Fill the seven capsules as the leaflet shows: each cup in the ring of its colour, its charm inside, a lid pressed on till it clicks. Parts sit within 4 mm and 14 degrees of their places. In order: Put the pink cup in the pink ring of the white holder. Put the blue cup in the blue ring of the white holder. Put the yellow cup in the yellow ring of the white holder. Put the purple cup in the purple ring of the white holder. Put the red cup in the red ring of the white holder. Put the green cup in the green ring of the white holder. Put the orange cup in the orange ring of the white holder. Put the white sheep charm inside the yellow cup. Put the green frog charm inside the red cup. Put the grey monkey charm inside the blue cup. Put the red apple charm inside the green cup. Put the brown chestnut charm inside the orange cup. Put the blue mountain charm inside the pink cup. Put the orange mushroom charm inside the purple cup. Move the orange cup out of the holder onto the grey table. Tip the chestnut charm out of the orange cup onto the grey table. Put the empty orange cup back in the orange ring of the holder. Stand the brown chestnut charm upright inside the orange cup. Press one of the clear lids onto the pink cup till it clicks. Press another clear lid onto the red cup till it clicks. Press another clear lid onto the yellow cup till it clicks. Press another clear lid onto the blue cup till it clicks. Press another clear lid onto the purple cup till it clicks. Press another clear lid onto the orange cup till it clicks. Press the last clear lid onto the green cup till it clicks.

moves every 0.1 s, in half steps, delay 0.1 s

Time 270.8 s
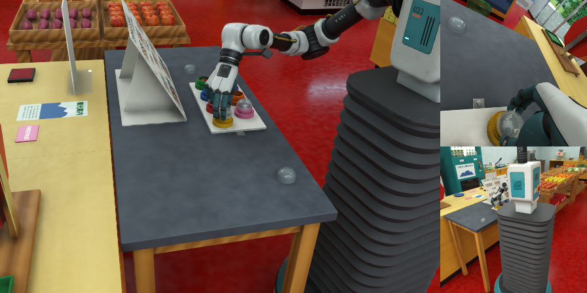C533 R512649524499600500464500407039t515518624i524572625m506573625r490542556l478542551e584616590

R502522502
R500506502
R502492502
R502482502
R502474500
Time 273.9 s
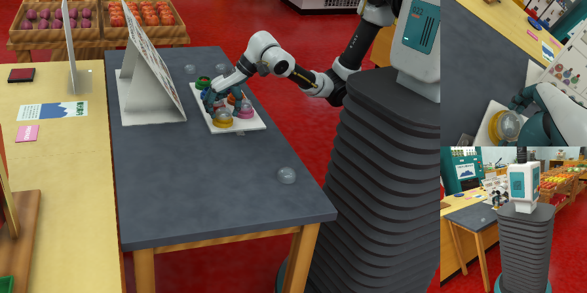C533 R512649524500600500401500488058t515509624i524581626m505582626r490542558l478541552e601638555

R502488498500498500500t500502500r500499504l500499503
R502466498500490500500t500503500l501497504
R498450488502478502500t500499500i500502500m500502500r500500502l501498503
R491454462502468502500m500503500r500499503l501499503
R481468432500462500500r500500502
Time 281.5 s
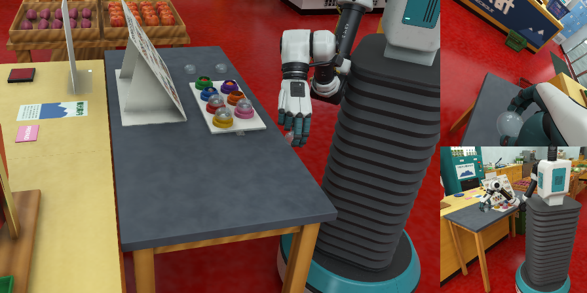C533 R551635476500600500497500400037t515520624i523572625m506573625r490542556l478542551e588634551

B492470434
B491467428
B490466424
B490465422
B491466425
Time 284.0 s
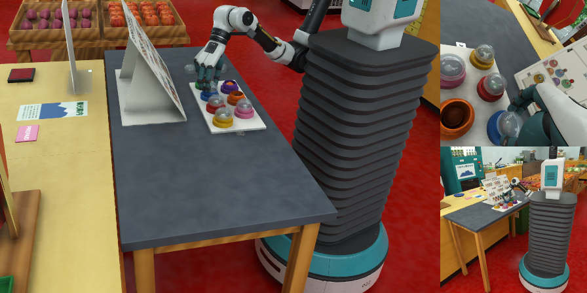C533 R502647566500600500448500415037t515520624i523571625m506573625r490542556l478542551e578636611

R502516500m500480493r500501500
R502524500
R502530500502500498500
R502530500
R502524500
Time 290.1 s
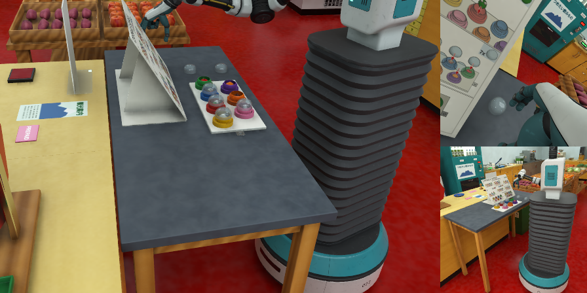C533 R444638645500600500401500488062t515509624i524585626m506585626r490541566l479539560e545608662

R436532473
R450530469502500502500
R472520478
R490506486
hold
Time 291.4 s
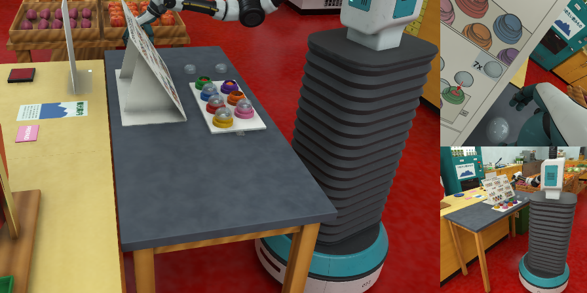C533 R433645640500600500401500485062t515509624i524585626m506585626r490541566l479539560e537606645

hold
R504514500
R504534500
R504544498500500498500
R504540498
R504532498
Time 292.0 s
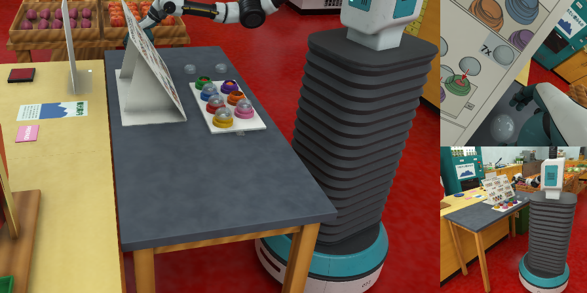C533 R433652640501600500401500485062t515509624i524585626m506585626r490541566l479539560e537607643

R504524500t500505500i500496500m500495500
R502512500
Ri500496500m500495500
Rt500504500i500495500m500495500
Rt500504500i500495500m500495500
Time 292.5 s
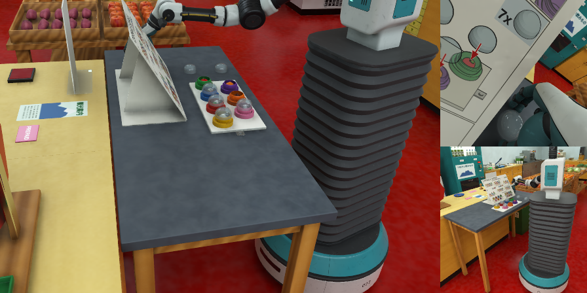C533 R433657640500600500401500485052t515513624i524581626m506580626r490541566l479539560e537607642

Rt500504500i500495500m500495500
Rt500499500i500494500m500499500
Ri500494500
R506482500t500505499i499497499m500497499
R506458500t502522496i499493498m500490497r500500498l500501498
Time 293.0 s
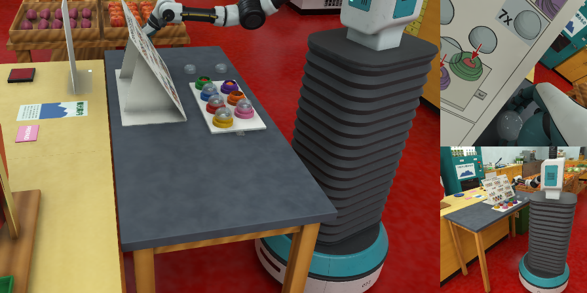C533 R433657640500600500401500485047t515513625i524573626m506577626r490541566l479539560e537607642

R518430510t503537490i498485496m499483495r500500497l501500497
R540412523500496502500t505544485i498479494m499479493l501500497
R562416527500498500500t504541485r500500497l501501497
R572432521498510500500t504541485i497477494m500477492r500500497l501500497
R570456507498522498500l500500498
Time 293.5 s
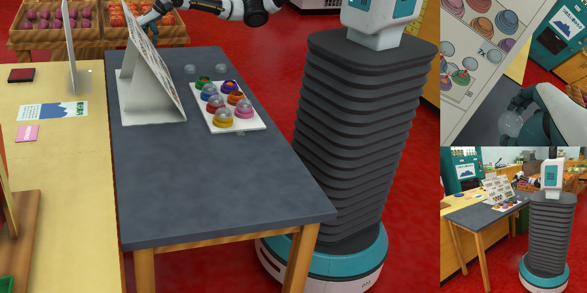C533 R441640644500600500401500485038t515521624i524572625m506574625r490541562l479540556e545608661

R564476495498532498500r500500497l500500498
R562490485500536498500
R564496477500536500500t504541484r500501497l500501498
R573496463500526500500
R581498441
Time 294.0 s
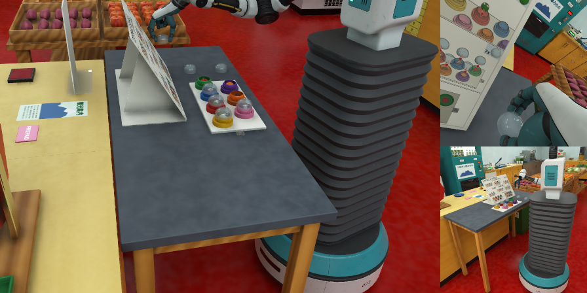C533 R457636642499600500401499513037t515520624i523571625m506573625r490541558l479540553e555612669

R583498421r499501499l500501499
R575498405
R563498401500494498500
R553498409500482498500r500501499l500501499
R545496423500472498500
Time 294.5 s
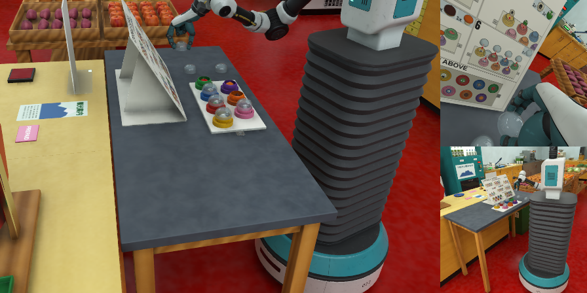C533 R476636621499600500401499513037t514520624i523571625m507573625r490542557l478541552e563626652

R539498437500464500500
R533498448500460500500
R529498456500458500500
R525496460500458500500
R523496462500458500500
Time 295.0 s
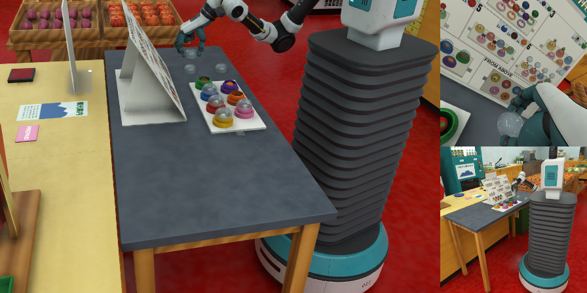C533 R484636607499600500402500480037t514520624i523571625m507573625r490543556l478542551e567630648

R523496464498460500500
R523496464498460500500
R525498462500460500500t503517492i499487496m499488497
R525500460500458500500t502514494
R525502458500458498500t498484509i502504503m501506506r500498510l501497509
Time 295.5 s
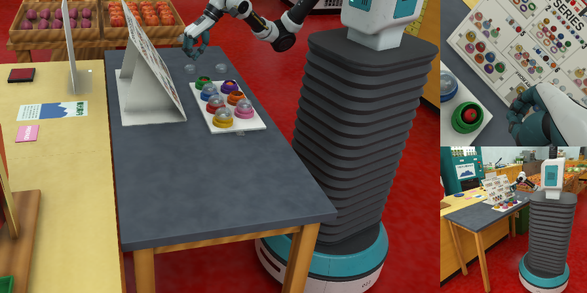C533 R490637598499600500416500446000t517550615i522556623m505552619r490543556l478542551e567630648

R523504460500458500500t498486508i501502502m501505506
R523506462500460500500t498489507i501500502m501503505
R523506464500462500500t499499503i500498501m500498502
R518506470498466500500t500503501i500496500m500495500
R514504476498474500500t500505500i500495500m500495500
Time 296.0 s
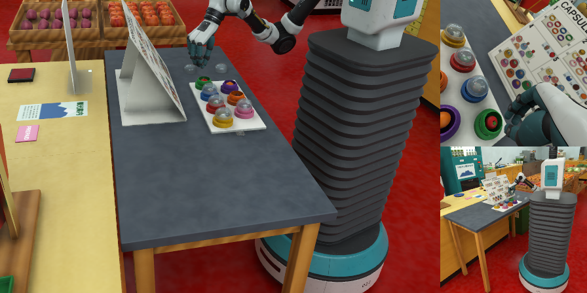C533 R495638589500600500440500420002t515539625i524556626m506555626r490541566l479539560e566631644

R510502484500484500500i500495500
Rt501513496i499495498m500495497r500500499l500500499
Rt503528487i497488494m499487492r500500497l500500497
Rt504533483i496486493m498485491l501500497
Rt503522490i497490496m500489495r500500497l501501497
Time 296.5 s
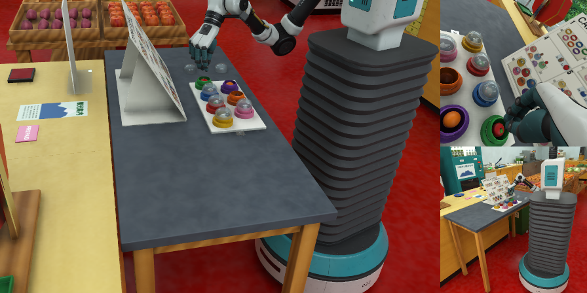C533 R496639586500600500448500415000t515548623i524551625m504549624r490541564l479539558e566631642

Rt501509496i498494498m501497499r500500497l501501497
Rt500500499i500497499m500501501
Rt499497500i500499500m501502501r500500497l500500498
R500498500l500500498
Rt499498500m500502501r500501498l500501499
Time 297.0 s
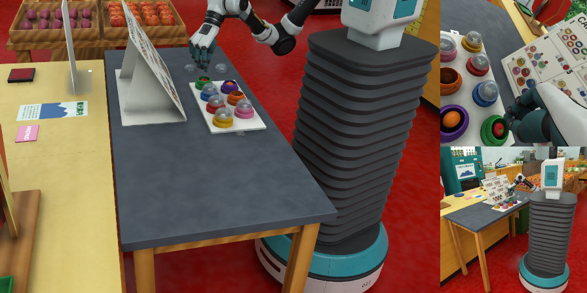C533 R496639586500600500448500415000t516547622i524554626m505548624r490541560l479540554e566631643

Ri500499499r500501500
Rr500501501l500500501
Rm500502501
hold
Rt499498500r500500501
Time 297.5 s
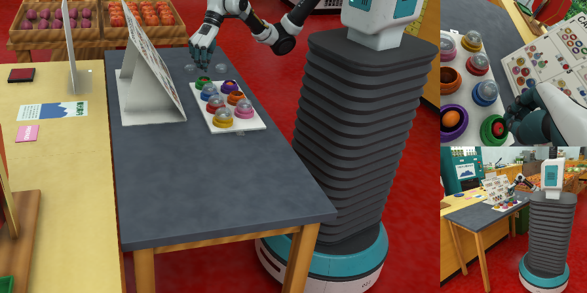C533 R496640586500600500448500415000t516547622i525554625m505548624r490542560l478540554e566631643

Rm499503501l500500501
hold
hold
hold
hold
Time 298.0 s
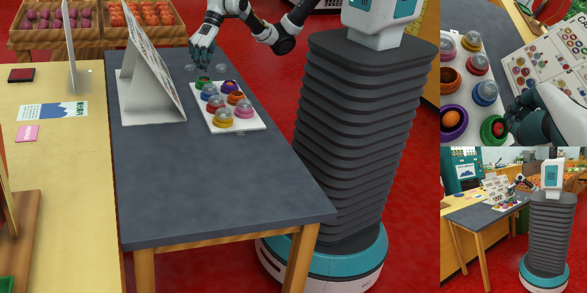C533 R496640586500600500448500415000t516546622i525554625m504549624r490542561l478540555e566631643

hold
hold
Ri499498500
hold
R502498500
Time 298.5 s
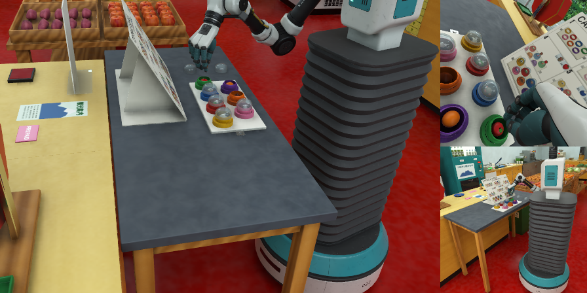C533 R496640586500600500448500415000t515546622i525553626m504550625r490542561l478540555e566631643

R498500514500492500500t499491502i501506501m500507502r500499501l501499501
R490502532500482500500t499475503i502520502m501522503r500499503l500500502
R481504554500472500500t500465501i502528500m501530501r500499505l500500502
R477508566500464500500t500471500i500524499m501522499l500500502
R477508574500462498500i498515498m501516498l500500502
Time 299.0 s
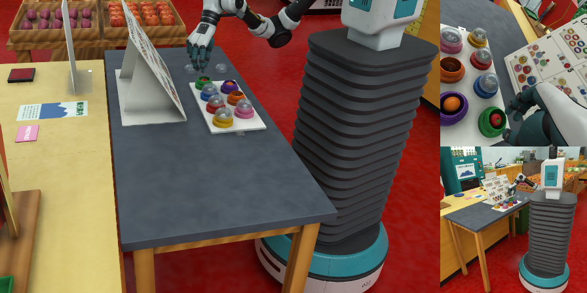C533 R493641594500600500460500408043t515518625i526576627m505575627r490540564l478540557e561622660

R475508574500460498500t500494500
R473508574500460500500l500500501
R473506572498460500500
R475506572498462500500t500501500i499499500m501500500
R477506568500464500500l501499501
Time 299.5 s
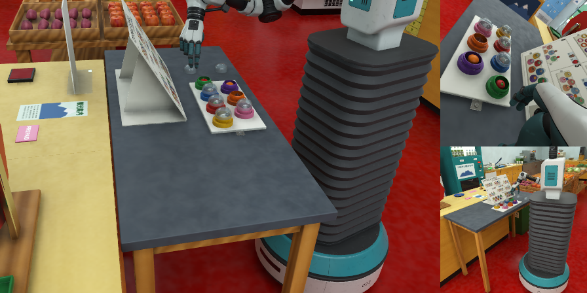C533 R486644613500600500495500400064t515507624i524586625m506586625r490540566l478540559e554606674

R483504554500470500500
R487502538500478500500
R494500520
R500498506502496500500
hold
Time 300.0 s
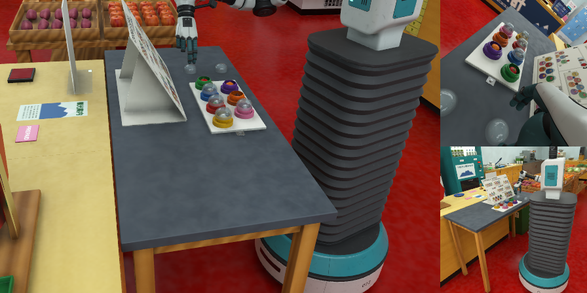C533 R482645624501600499514499401062t515508624i523585625m507586625r490540566l479539560e550604672

hold
R502516498
R502534500
R502544500500500502500
R502540500
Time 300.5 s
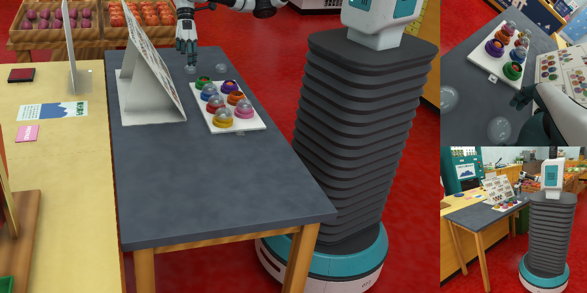C533 R482650624501600500515500401062t515508624i523585625m507586625r490540566l479539560e551607670

R502532498
R502524498t500506500i500495500m500495500
R502512498
R502504500i500495500m500495500
Rt500504500i500495500m500495500
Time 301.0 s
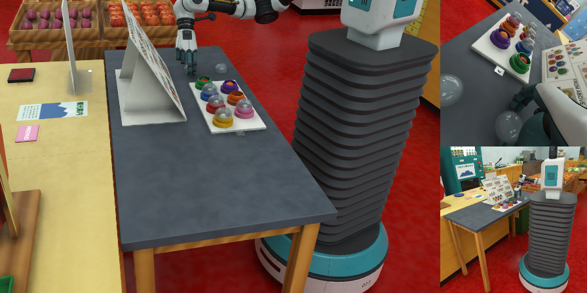C533 R482657624500600500515500401053t515513624i523581625m507582625r490540566l479539560e552610668

Rt500504500i500495500m500495500
Rt500504500i500495500m500495500
Rt500499500i500495500m500495500
Rt500503500i500499500m500498500
R502486498t501517498i500494499m500494498r500500498l500500498
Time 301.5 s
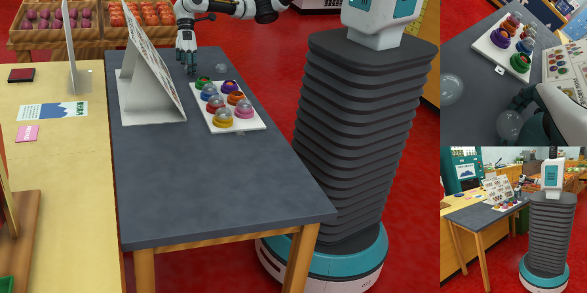C533 R482657624500600500515500401046t515514624i523575626m507576626r490540566l479539560e552610668

R504462498t503533492i499487497m499488496r500500497
R514442484t504543485i498480495m499480493l501500497
R535432460i498479494m499480493r500500497
R555438437t504541484i498476493m499476492r500500497l501501497
R565450425
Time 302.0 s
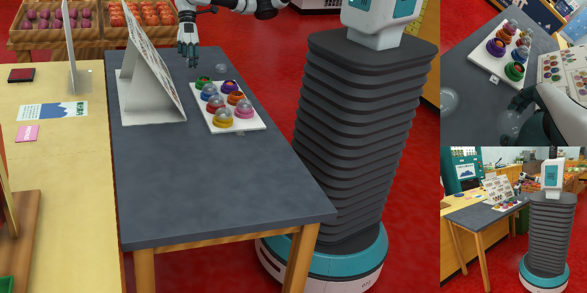C533 R486646619499600500515500401038t515521624i524574625m506575625r490540562l479539556e553606673

R569466419r500500497l500500498
R571476415m500479492l500500498
R573484415500500498500t504541484r499501497l500500498
R573490415
R571494415i497479494l500501498
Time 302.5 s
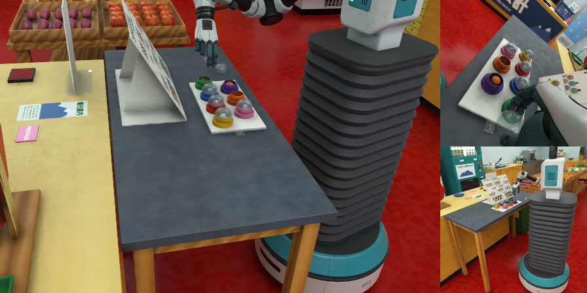C533 R504640598500600500515500401037t515521624i524572625m506573625r490541558l479540553e558617665

R567496419
R557496431r500501499l500501499
R543498449
R526498470
R514498486r500501499l500501500
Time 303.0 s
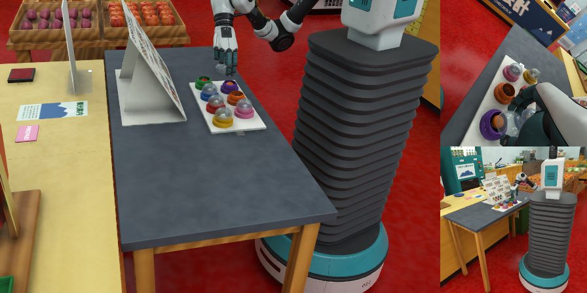C533 R518640581500600500514500401037t515521624i523572625m506573625r490542557l478541551e567631644

hold
hold
hold
R502518500
R502536500
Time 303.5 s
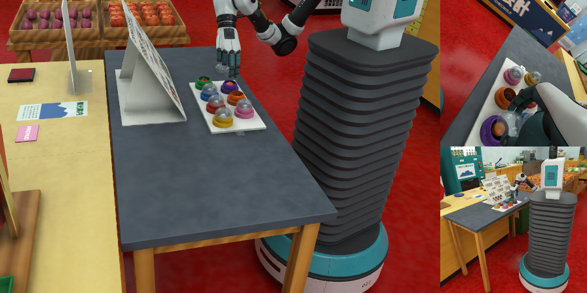C533 R519640581500600500515500401037t515521624i523572625m506573625r490542556l478542551e568632643

R502538500
R502524500
R502514500
R502508500
R502508498
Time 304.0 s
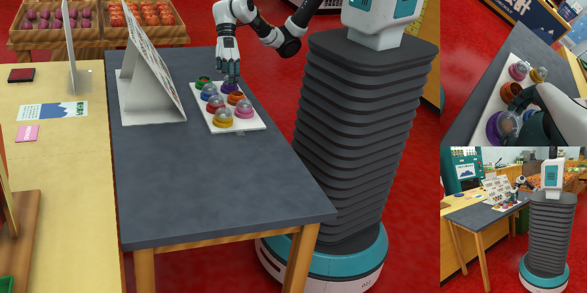C533 R519647581500600500515500401037t515521624i523572625m506573625r490542556l478542551e572634643

R502516498
R502524498
R502530498
R502526500
R500518500
